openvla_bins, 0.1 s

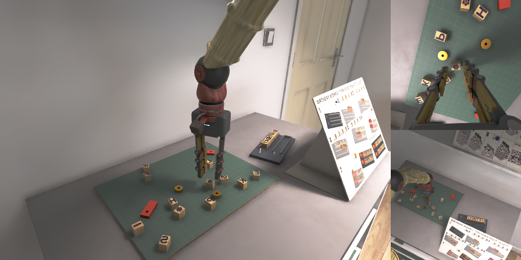R 42 114 666, 1 91 41, -90 -17 40, 34. Base. Camera 445, -1 -91 -40

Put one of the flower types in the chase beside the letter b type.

128 128 128 128 128 128 65 128 128 128
